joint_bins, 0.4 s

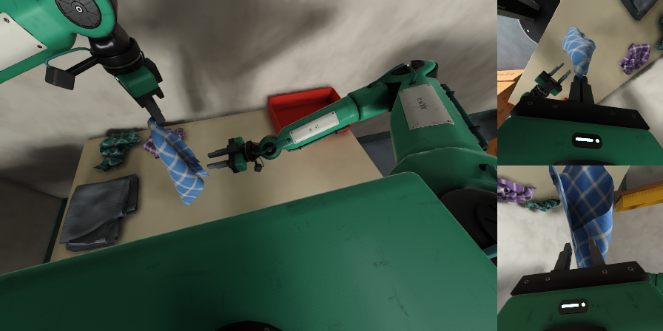R joints 82 40 -120 121 -66 -12 134, 448 33 299, 17 94 -30, -98 18 1, 34. L joints 97 37 -76 118 104 -103 -157, 464 119 509, -1 0 -100, 87 49 -1, 2. Torso joints 826. Base. Head -14 60. Camera 121 -16 800, 48 -12 -87, -25 -97 0

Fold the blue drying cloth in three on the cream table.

134 119 117 131 147 110 115 79 128 128 128 128 128 128 128 10 128 128 128 128 128 128
